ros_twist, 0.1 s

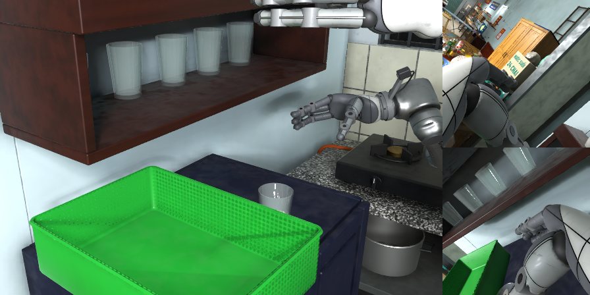R 611 80 204, 22 93 -31, 97 -22 4, 104, tips 9 -10 133, 25 112 135, 7 113 135, -11 113 131. L 441 523 505, 99 -2 -14, -4 -99 -13, 104, tips 9 10 133, 25 -112 135, 7 -113 135, -11 -113 131. Camera 202 975 539, 56 -74 -38, -80 -60 0

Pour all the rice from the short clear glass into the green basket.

right_twist: {linear: {x: 0.053, y: 0.091, z: -0.177}, angular: {x: -0.53, y: 0.12, z: 0.43}}
right_gripper: {position: 0.104}
right_thumb: {thumb_x: 0.000, thumb_y: 0.000, thumb_z: 0.000}
right_index: {index_x: 0.000, index_y: 0.000, index_z: 0.000}
right_middle: {middle_x: 0.000, middle_y: 0.000, middle_z: 0.000}
right_ring: {ring_x: 0.000, ring_y: 0.000, ring_z: 0.000}
left_twist: {linear: {x: 0.000, y: 0.000, z: 0.000}, angular: {x: 0.00, y: 0.00, z: 0.00}}
left_gripper: {position: 0.104}
left_thumb: {thumb_x: 0.000, thumb_y: 0.000, thumb_z: 0.000}
left_index: {index_x: 0.000, index_y: 0.000, index_z: 0.000}
left_middle: {middle_x: 0.000, middle_y: 0.000, middle_z: 0.000}
left_ring: {ring_x: 0.000, ring_y: 0.000, ring_z: 0.000}
